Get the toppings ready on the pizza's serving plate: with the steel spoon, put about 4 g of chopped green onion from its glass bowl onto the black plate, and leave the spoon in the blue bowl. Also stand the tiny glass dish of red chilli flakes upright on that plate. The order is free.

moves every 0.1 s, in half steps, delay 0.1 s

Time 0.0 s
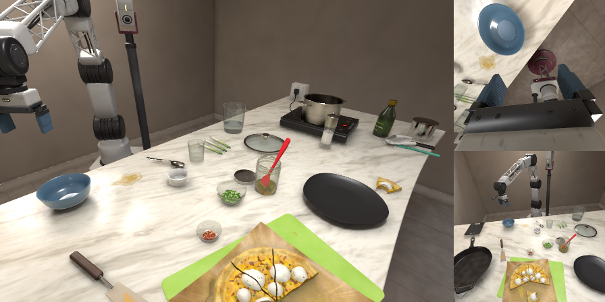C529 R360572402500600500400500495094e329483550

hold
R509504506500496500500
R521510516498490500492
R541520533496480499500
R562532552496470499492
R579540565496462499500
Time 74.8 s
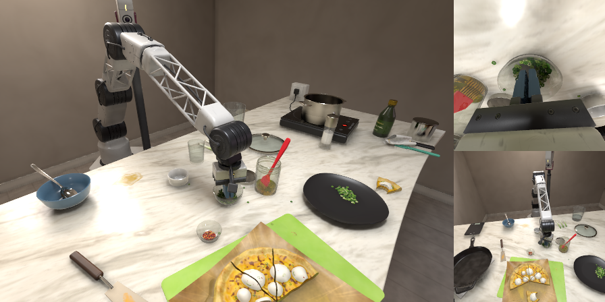C529 R505622396500600500403500474003e401519500

R500500500500500500512
hold
hold
hold
hold
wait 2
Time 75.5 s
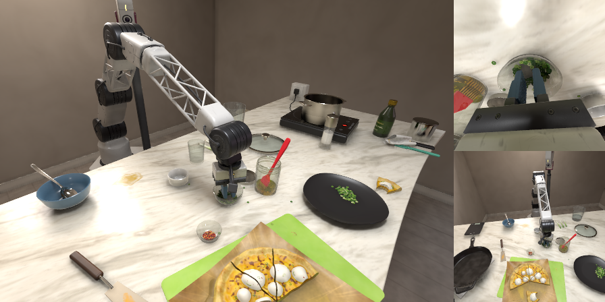C529 R505622396500600500403500474015e401519500

hold
R500482500
R499462504
R494442523
R488444547500502500500
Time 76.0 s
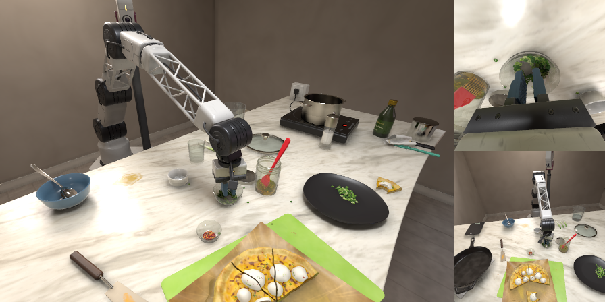C529 R505618396500600500403500474015e400518501

R481462575
R478498589500502500500
R486532566
R495554527
R499566506
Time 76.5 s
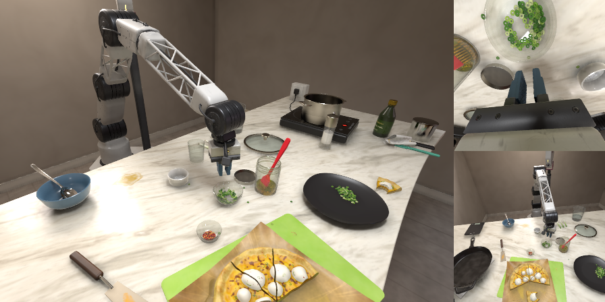C529 R501613413501600500403500476015e393508513

R500562502
R500548500
R500530498
R500514500
R500506500
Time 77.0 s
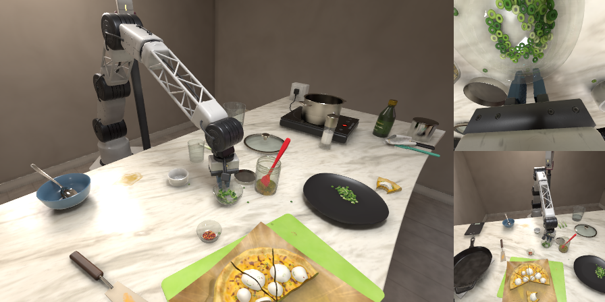C529 R501627414500600500403500476015e397511510

hold
hold
hold
R500500500500500500491
hold
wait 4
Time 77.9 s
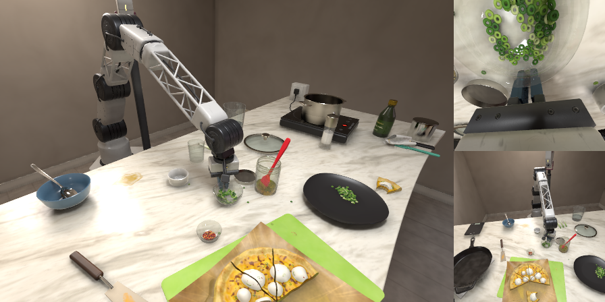C529 R501628414500600500403500476003e397511510

hold
hold
R500480500
R500458500
R500436500
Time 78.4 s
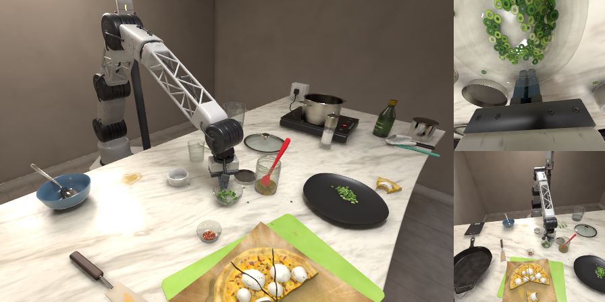C529 R501627414500600500403500476003e396511510

R501430496500498500500
R506436477500482500500
R510454453500462500500
R514474434500446502500
R517494426500440500500
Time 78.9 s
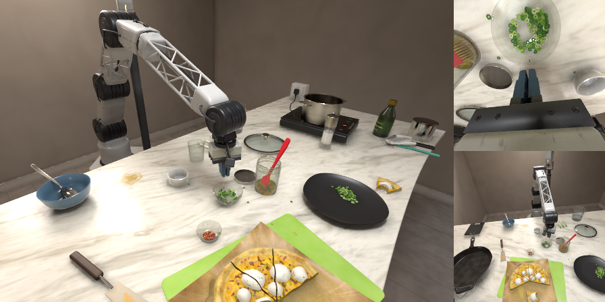C529 R502611409500600500407500463003e394510511

R515532440500452500500
R511556461500468500500
R505562483500484500500
R501552494
R500528498
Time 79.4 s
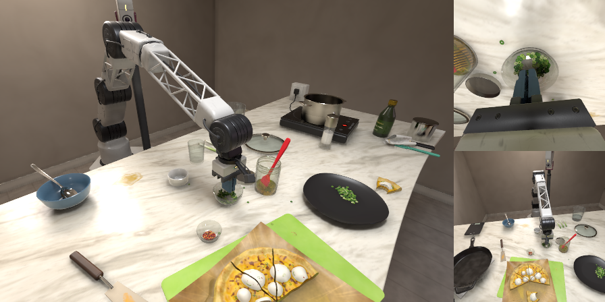C529 R505619396500600501427500432003e400518501

R500510500
hold
hold
hold
R500500500500500500513
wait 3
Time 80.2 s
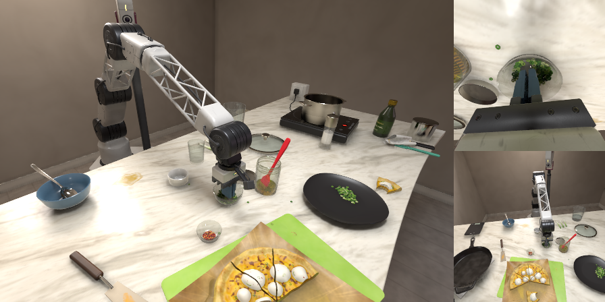C529 R505622396500600500427500432003e401519500

hold
hold
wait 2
R500480500500506500500
R499458504500516500500
R494442521500532500500
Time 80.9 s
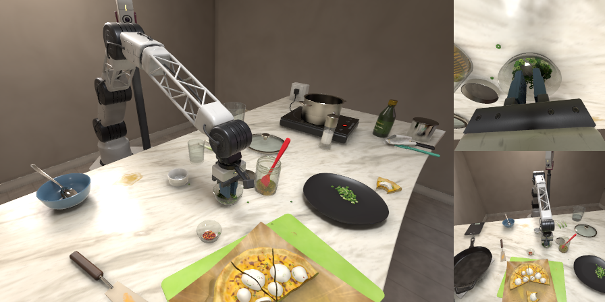C529 R505620396500600500425500434016e401519500

R490444545500544500500
R485464572500554500500
R479492587500558500500
R486530566500540500500
R491554530500518500500
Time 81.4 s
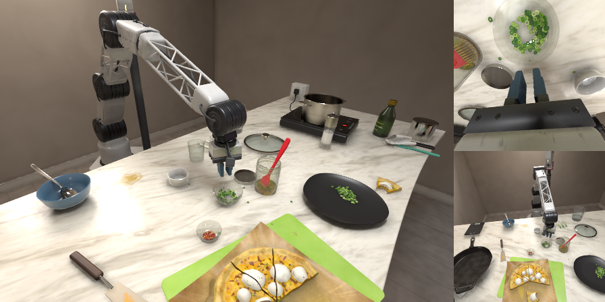C529 R501611412500600500404500472016e394509511

R497572507
R500564502
R500550500
R500534500
R500516500
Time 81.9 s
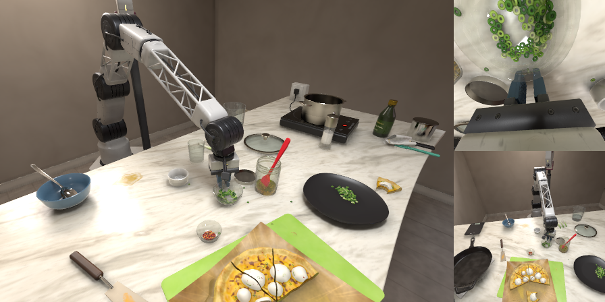C529 R501626414500600500403500476016e396511511

R500506500
hold
hold
R500500500500500500484
hold
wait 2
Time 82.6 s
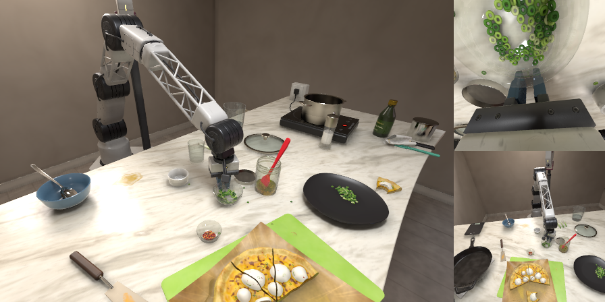C529 R501628414500600500403500476009e397512510

hold
hold
hold
hold
R500482500
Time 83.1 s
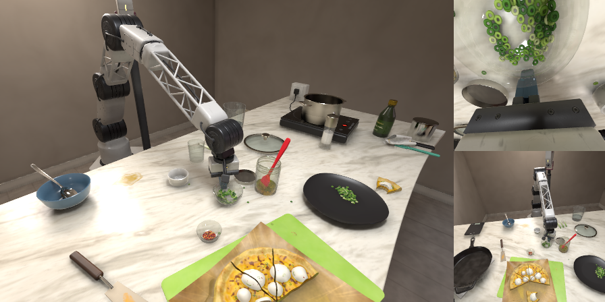C529 R501628414500600500403500476000e397512510

R500464500
R500444500
R501436496
R505434481500490500500
R509446460500478502500
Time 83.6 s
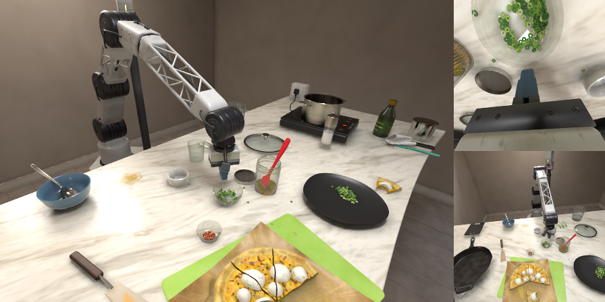C529 R501616413500600500403500475000e394509512

R516470432500460502500
R521498415500448500500
R514536434500450500500
R508558466500460500500
R502558489500472500500
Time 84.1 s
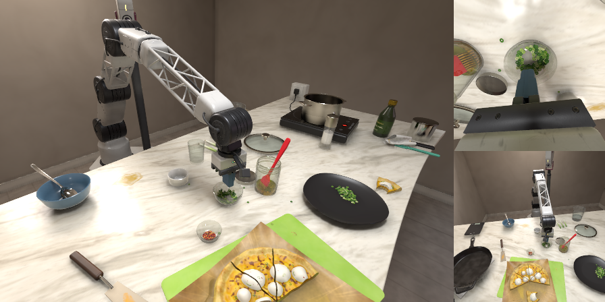C529 R505614397500600500419500441000e399516503

R500544498500482498500
R500524500
R500510500500498500500
R500500500
hold
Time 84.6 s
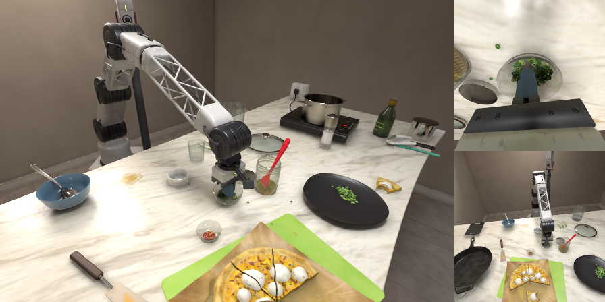C529 R505622396500600500426500432000e401519501

hold
R500480500500500500511
R497456496500500500530
R493436485495500497500
R488438466493500493540
R480458435485500486540
R473484407478500482540
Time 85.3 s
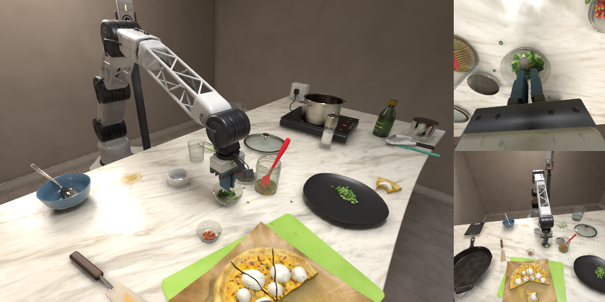C529 R503611393502600498426500432016e398517502

R466500394476500478540
R466502392475500476540
R466506392475500476532
R467510400476500478520
R477524431483500485500
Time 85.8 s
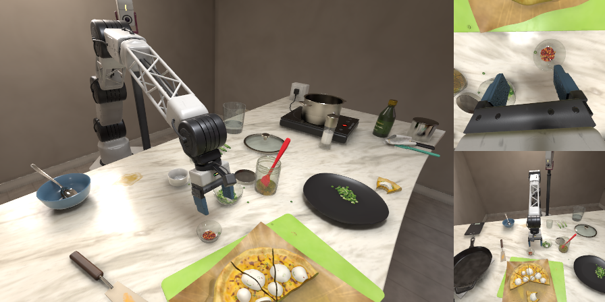C529 R496609367521595478427500432088e391517495

R490536467491500494500
R498530490
R500512498
hold
R500500500
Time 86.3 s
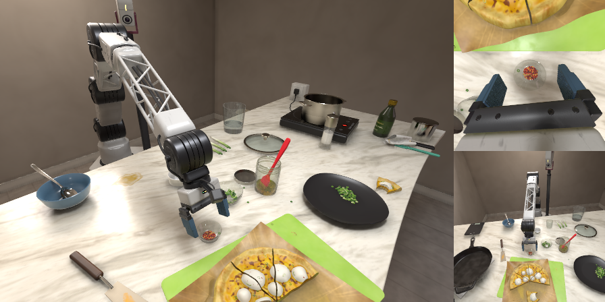C529 R492615357527591470427500432094e389520490

hold
R500510500
R500526500
R502540500
R502542502
R502534502
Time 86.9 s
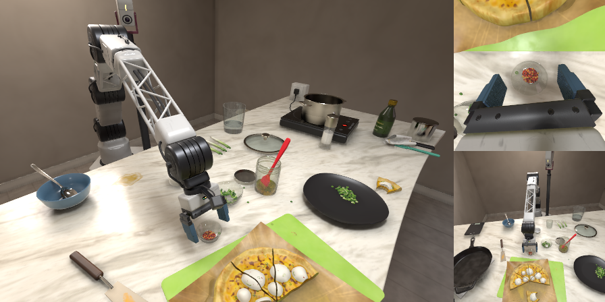C529 R493621357527591470427500432094e390521489

R500518500
hold
hold
hold
R500500500500500500469
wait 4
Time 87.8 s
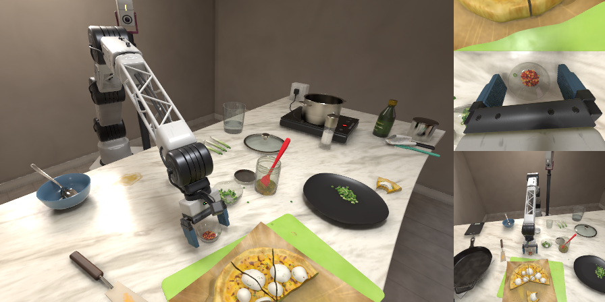C529 R493624357527591470427500432093e391522489

hold
hold
hold
R500500500500500500495
hold
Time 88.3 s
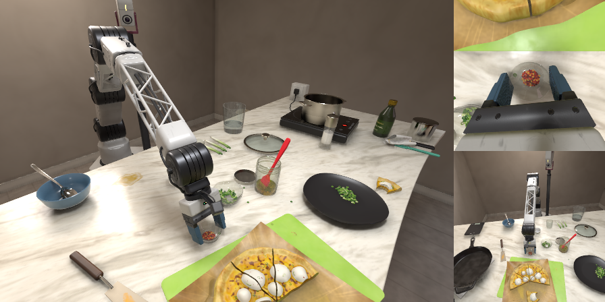C529 R493624357527591470427500432066e391522489

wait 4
R500482500
R502462500
R509434502
R518418509500504500500
R533402516500506500500
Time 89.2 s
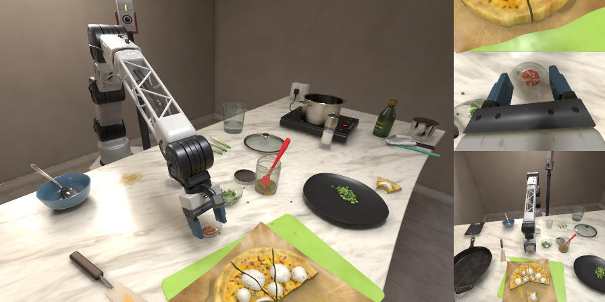C529 R494617357527591470427500432066e390520490

R549402522500510500500
R560408526500512500500
R566410528500512500500
R573416533500512500500
R582426538500514500500
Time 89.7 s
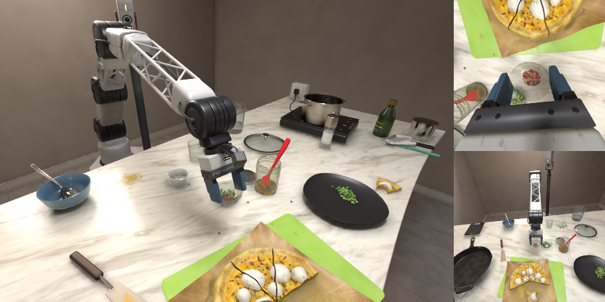C529 R506592363525591468421500439066e394518496

R590442538500516500500
R597452541500518498500
R602470544500518500500
R604480546500520500500
R606490547500520500500
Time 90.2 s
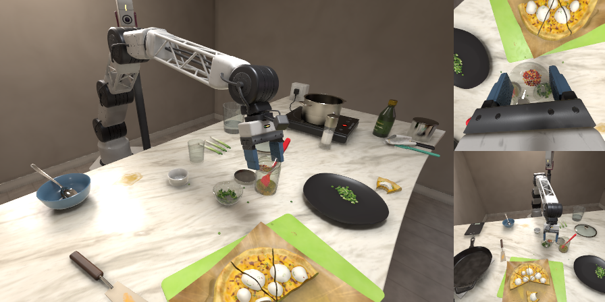C529 R530577374520592465413500451066e407524499

R606500547498518498500
R604514548498518500500
R602524546500520500500
R600538545500518500500
R595550541500516500500
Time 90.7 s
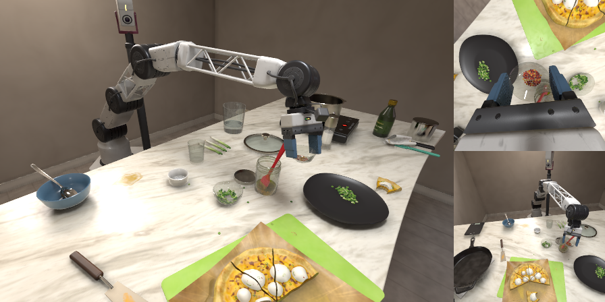C529 R558578386513592462405500468066e427539500

R589564541500516500500
R580576536500514500500
R571586532500514500500
R564590529500512498500
R558592526500510498500
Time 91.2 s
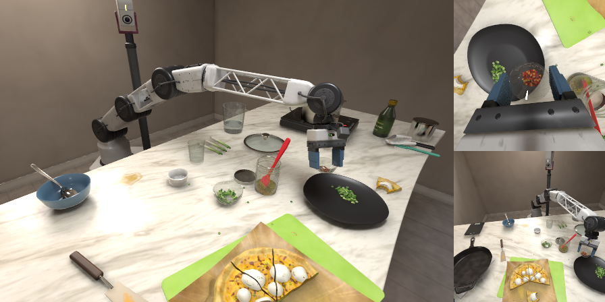C529 R580596396507592461402500482066e445559500

R549586522498508500500
R533580516500506500500
R516572509
R504552501
R502538500
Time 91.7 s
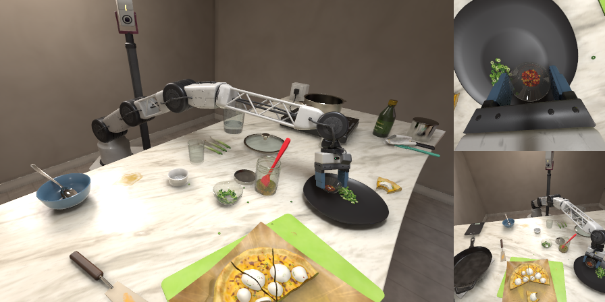C529 R591618401505591460401500488066e454572501

R500520498
hold
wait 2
R500500500500500500515
hold
hold
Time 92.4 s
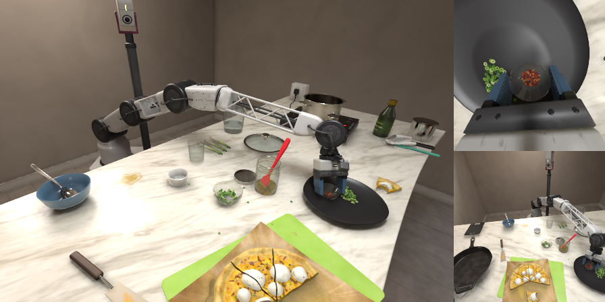C529 R591623401505592460401500488066e454572501

hold
hold
hold
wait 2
R500480500
R500456500
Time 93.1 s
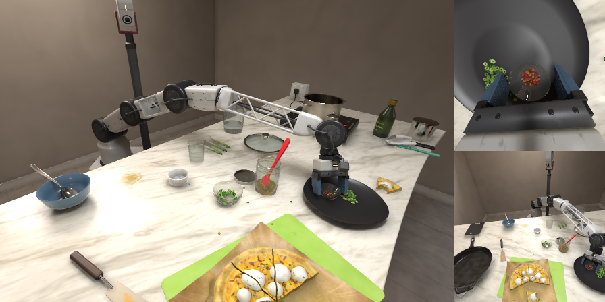C529 R591623401505592460401500488081e454572501

R495428495500502500500
R485416484504504501500
R462412460511510502500
R437422436516516501486
R414448428522522500500
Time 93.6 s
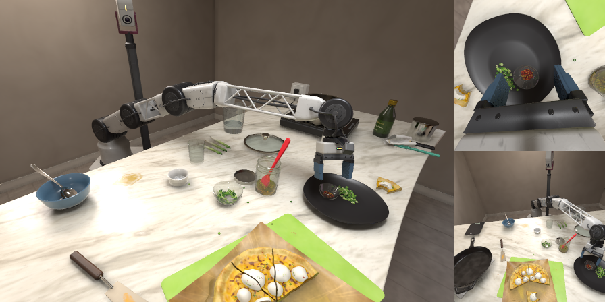C529 R585603396502593464400500494081e453574498

R396466430524524500466
R384488436526526499500
R380500443526526497460
R378508447526526497471
R381514451524524496475
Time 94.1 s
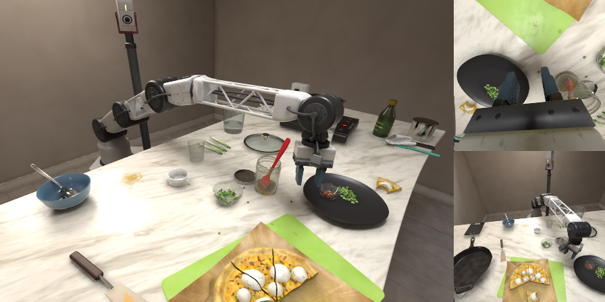C529 R557598379498599486401501516034e440567485

R401536457520520496500
R425560469516514497500
R460584483510508498500
R482584493
R500576502
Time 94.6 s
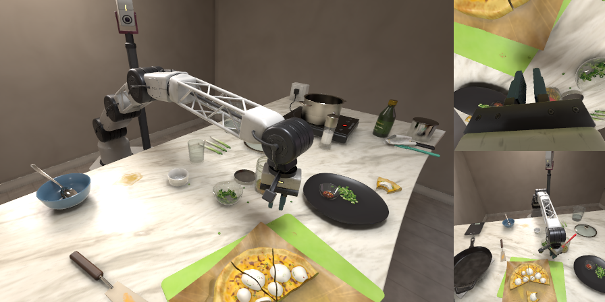C529 R537611371500600500404500529016e425555480

R500556500
R500528500
hold
hold
hold
R500512500
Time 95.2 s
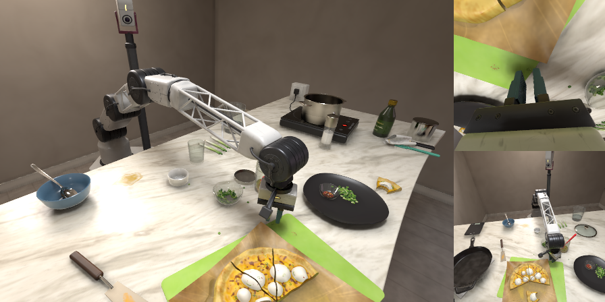C529 R537621371500600500404500529016e425557479

R500524498
R499530496
R499526496
R500516498
hold
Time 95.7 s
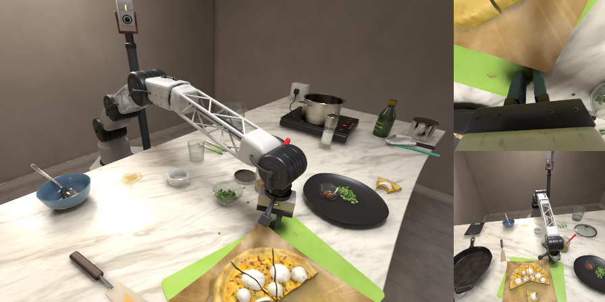C529 R537627370500600500404500529016e426558478

hold
R500502498500500500491
hold
hold
hold
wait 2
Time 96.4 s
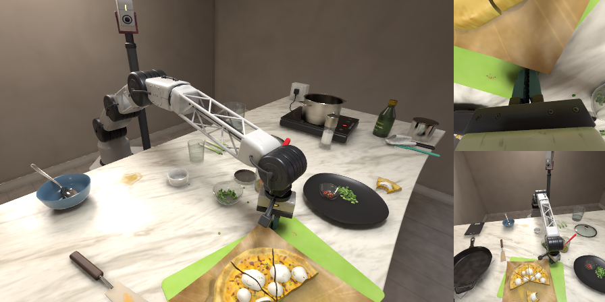C529 R537627370500600500404500529005e426558478

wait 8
R500488500
R500470500
R500448500
R500440500
R500446500
R500460500
